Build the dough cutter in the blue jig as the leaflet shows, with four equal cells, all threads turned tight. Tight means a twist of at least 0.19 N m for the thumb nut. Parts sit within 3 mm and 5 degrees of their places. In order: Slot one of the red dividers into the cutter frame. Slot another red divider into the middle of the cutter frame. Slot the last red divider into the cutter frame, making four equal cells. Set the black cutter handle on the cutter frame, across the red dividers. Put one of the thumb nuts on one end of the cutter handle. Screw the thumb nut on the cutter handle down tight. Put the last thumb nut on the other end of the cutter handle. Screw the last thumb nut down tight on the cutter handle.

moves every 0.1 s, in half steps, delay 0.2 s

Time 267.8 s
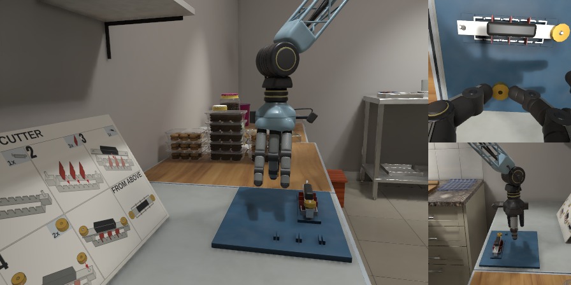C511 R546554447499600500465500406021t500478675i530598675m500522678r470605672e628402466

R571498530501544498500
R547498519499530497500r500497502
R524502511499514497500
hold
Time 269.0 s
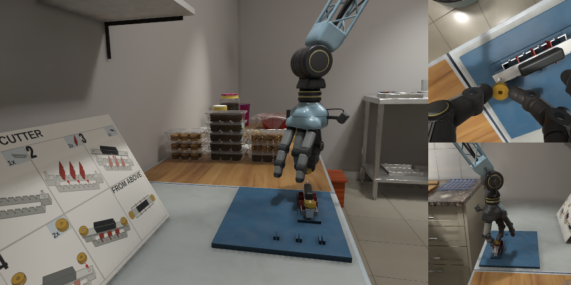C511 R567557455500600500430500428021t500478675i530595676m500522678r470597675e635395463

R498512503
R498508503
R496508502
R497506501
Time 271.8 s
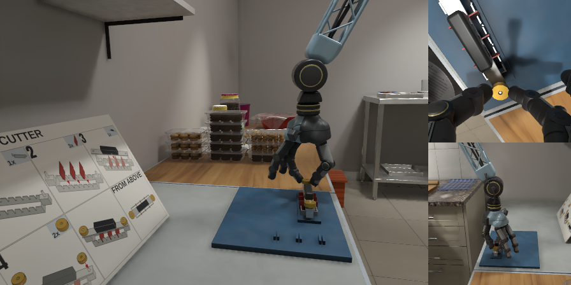C511 R566564455505600504441500581021t500478675i530595676m500522678r470595676e622397432

hold
hold
Rt500504499m500494499
R500502500499500502500t500499500m500499500
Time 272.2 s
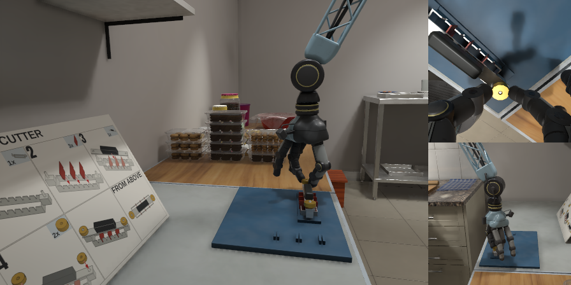C511 R566564455505600504455499589021t500478675i530595676m500522678r470595676e621397431

Rm500501500
R500502500501500506500t500499500
R502504501503500509500t500499500m500501500
R503504502506500513500t500499500
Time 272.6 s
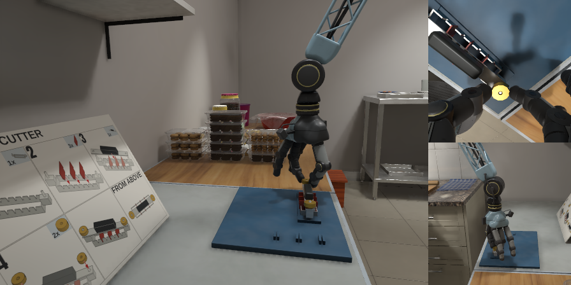C511 R566564455503600504455498589024t500476676i530595676m500524678r470595676e622397431

R502502501503500509500t500496500m500503500
Rm500502500
Ri500502499r500502499
Ri500515492r500515492
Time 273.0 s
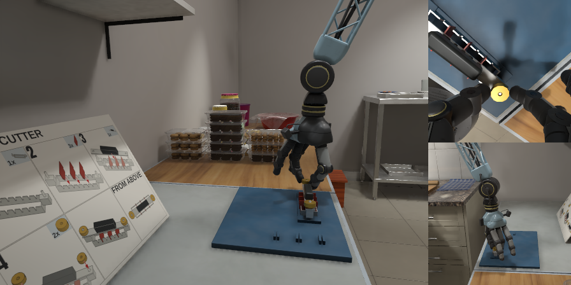C511 R566565455497600506456493589028t500474676i530595676m500526678r470595676e623396430

R500500500500492500500i500520489m500499500r500519489
R501500503500458500500i500517490r500522486
R502500504500420500500i500514490r500515489
R502498504500402500500i500511491r500510492
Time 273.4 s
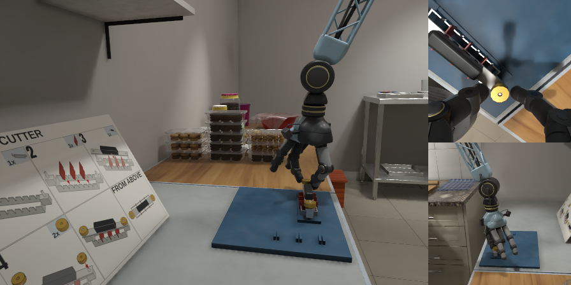C511 R566565455496600506444493583030t500472676i530613666m500526678r470614666e624395433

R502500501500398500500r500504496e521498581
R500500500500398500500i500505496r500505496
R501500503500398500500
R502500501498400499500r500504496
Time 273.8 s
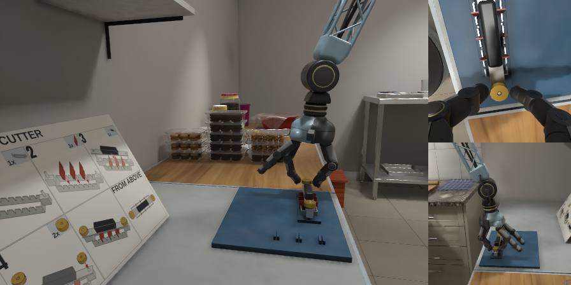C511 R566565455493600502403493522030t500472676i530624658m500525678r470621661e628395448

R502502501499400497500
R501502503500400500500
R500500500500406500500
R499500502498442499500
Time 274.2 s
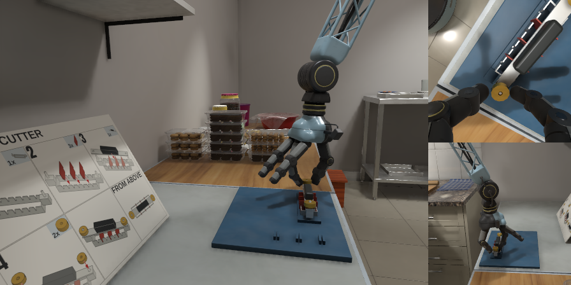C511 R566565455494600497414493449030t500472676i530625657m500525678r470624657e632398464

R497500501498480499500
hold
hold
hold
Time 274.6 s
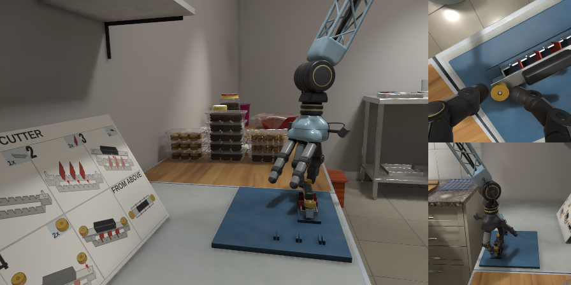C511 R566565455495600495430493428030t500472676i530625657m500525678r470625657e633400471

hold
hold
R502502501
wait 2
R499500497t500501500m500498499
R499498497500502500500t500504500m500496500
R499498497500504500500t500502500i500499501m500495499r500499501
